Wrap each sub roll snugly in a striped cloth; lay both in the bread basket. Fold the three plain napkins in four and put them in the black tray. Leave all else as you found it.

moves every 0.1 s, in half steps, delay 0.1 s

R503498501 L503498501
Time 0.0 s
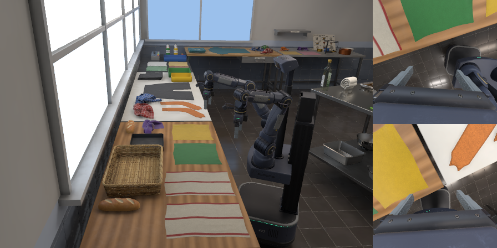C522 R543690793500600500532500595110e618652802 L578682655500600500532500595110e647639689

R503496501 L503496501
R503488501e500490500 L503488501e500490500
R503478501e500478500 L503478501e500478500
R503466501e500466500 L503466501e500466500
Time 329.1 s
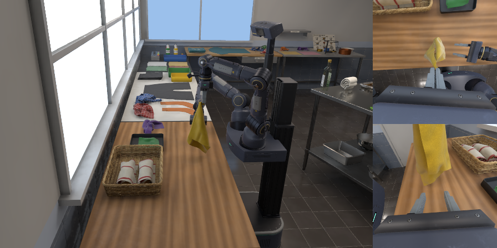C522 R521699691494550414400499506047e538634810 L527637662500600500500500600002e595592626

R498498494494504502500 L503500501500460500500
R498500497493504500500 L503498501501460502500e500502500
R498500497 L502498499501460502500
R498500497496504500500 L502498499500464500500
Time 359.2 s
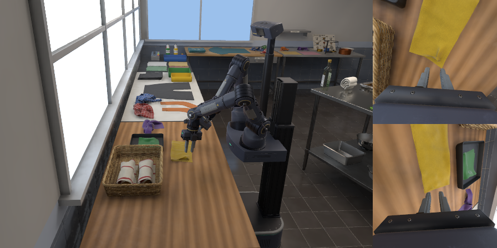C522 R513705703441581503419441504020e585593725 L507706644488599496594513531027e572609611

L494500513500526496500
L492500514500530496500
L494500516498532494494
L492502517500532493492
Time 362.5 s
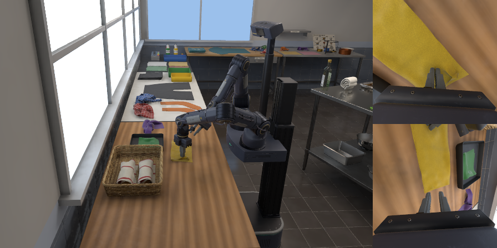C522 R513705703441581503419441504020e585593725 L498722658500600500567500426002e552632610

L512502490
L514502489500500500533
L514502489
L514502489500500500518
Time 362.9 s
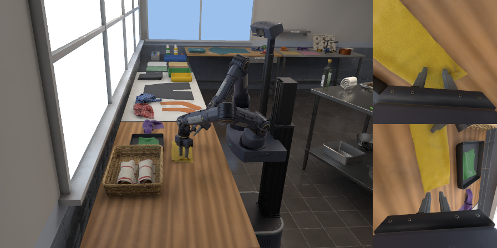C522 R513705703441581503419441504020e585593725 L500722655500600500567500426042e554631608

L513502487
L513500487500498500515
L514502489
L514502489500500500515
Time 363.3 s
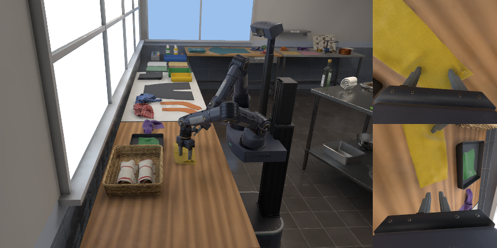C522 R513705703441581503419441504020e585593725 L503722653500600500568500426070e556629606

L514502489
L513500487500500500509
L512500490
L508502495
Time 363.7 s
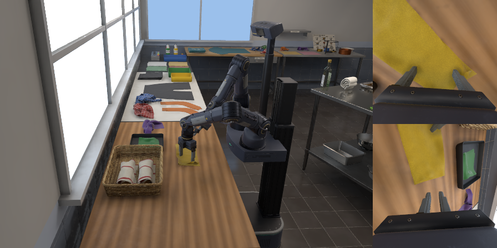C522 R513705703441581503419441504020e585593725 L505722650500600500568500426091e559628605

hold
hold
hold
R499500498500504496500 L503500501
R497500495497506492497
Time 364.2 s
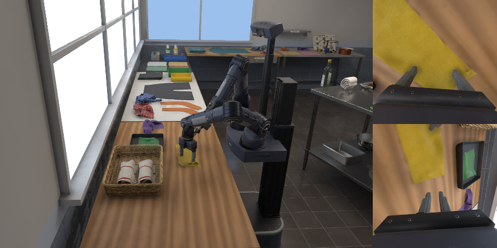C522 R513705703442581503419442504020e584593726 L506722650500600500567500426092e559628605

R493500493494510487500
R492502488492512484500
R488506484491514482500
R488508481490516480500
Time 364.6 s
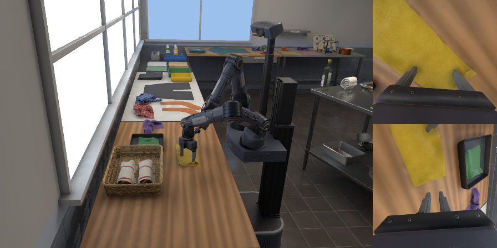C522 R511706700452587504414451514020e573593732 L506722650500600500567500426092e559628605

R488508481489516476500
R488510481489516476493
R487510480490518478500
R489512479490518478500
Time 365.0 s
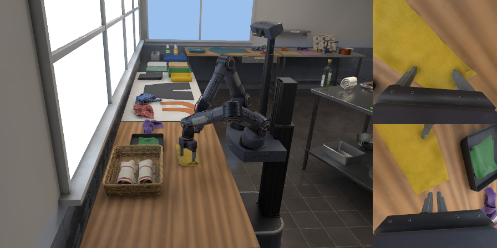C522 R508708696468595503410468529010e561597737 L506722650500600500567500426092e559628605

R488512481489516476500
R487514483490516478500
R487516480493520478500
R487520480496520479497
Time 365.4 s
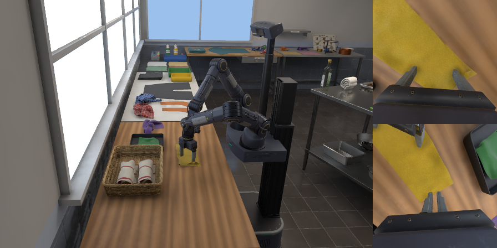C522 R505712691485599500410486542010e551603738 L506722650500600500567500426092e559628605

R488524481499520479500
R489530483499520479500
R494530490498516485500
R499528498499510491500
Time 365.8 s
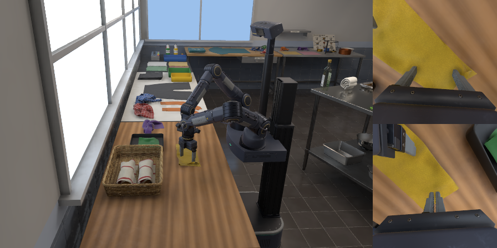C522 R502718687499600500416499554004e543611735 L506722650500600500567500426092e559628605

R503522501 L503500501
R503518501
R501508502
hold
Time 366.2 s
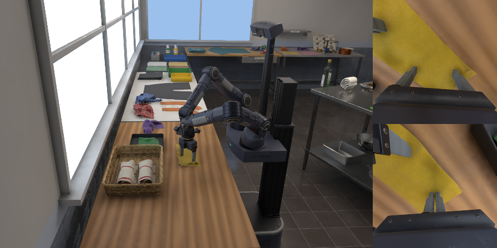C522 R502722687501600500417500556004e541613734 L506722650500600500567500426091e559628605

R501498502498500501497
hold
R501498502500500500500
R501498502500500500508
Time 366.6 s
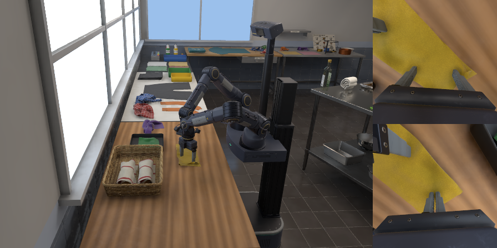C522 R502722687500600500417500556000e541613734 L506722650500600500567500426091e559628605

hold
hold
R501500502
R501504502
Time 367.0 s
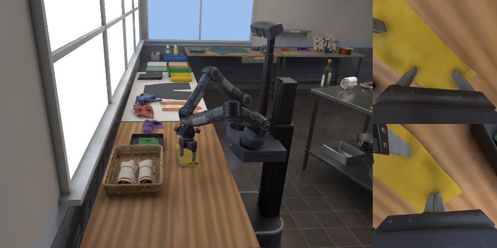C522 R502722687500600500417500556002e541613734 L506722650500600500567500426091e559628605

R501508502
R504510502
hold
hold
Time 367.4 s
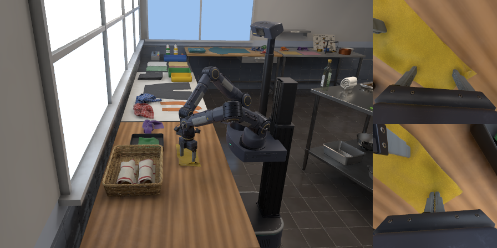C522 R502722687500600500417500556002e541613734 L506722650500600500568500426092e559628605

R501508502
hold
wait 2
R504506502 L502500499
L502500496
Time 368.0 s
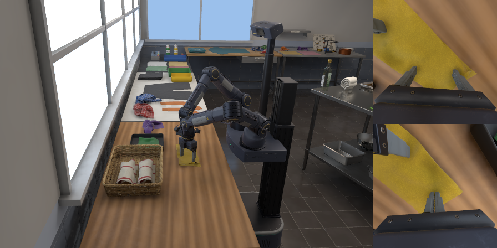C522 R502722687500600500417500556002e541614734 L506722650500600500567500426092e559628605

L505500490
L508500486
L510500482
R502508503 L510500479
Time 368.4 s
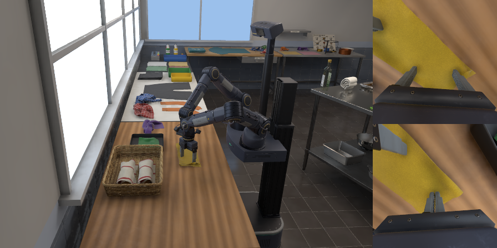C522 R502722687500600500417500556003e541613734 L507722647500600500568500426091e561627604

L510500479
L512500478
L510500479
L509500477
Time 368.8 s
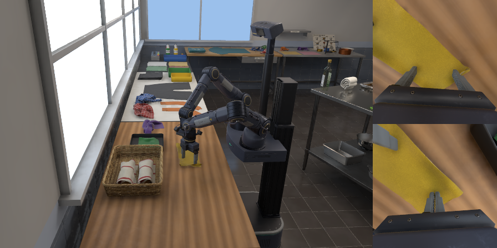C522 R502722687500600500417500556003e541614734 L509722642500600500568500426091e565626602

L510500479
L509500480
L508500483
L508500486
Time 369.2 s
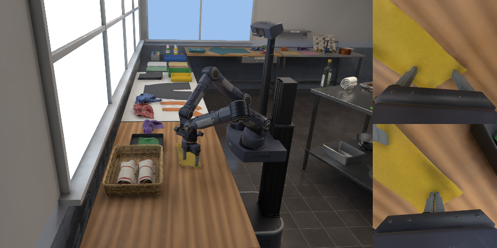C522 R502722687500600500417500556003e541614734 L510722638500600500568500426091e568626600

L506500491
hold
hold
hold
R502498503500500500505 L502492499
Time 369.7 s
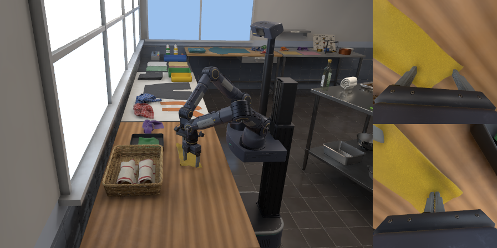C522 R502722687500600500417500556003e541614734 L511722637500600501568500426091e568625600

R504486502500500500506 L502484499498500501497
R503474501500502500500 L501474502
R503468501501506502508 L503468505500502500494
R506472501499514503500 L499470506502508499500
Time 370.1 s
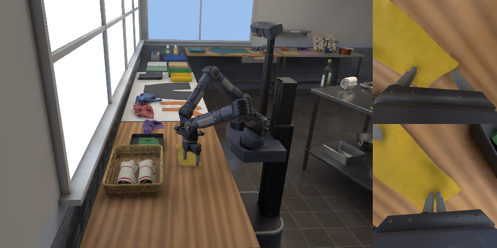C522 R502719687500600500418500557012e543611735 L511718637500600500568500426086e570623601

R512480500499520503505 L493476504501514497495
R518484498499522503500 L485482507501518497500
R522486498499522503504 L479484508501518497496
R528486496498524504500 L474484512501518497500
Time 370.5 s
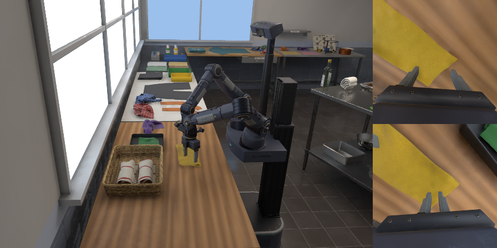C522 R505715687498600500427499568021e547607734 L509714638502600501559499420077e569623602

R530488495498524504505 L473486513500518496495
R531490492499524503500 L471488514500518496500
R530490491499524503505 L472490515501518497496
R530492491499524503500 L476492518501518497500
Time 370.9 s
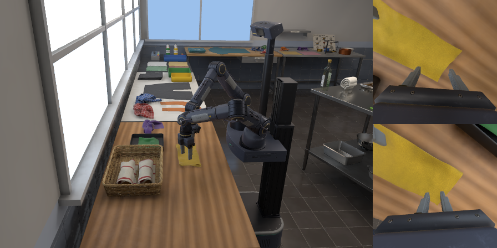C522 R511712685496600500440498580031e553604732 L502711640505600500548498412068e563626603

R529492489499522503505 L480494520501518497497
R524496489499522503500 L487496520501516497500
R519496485498524504505 L492496521501516497500
R515496483498524504500 L496496527502518499500e483514506
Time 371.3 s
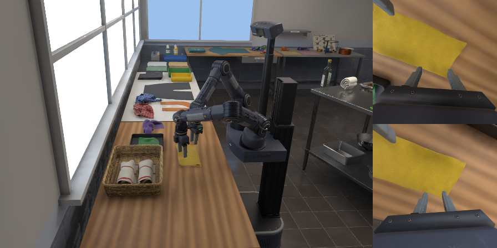C522 R516711682494600500454497589041e558602729 L498710644507600500537498407065e558628606

R510496479498522504505 L496496531502518499495e481516507
R509498473497522502500 L497498533501518497500
R509498466497524502505 L496498538501518497500
R509498461498524504500 L498498542501518497500
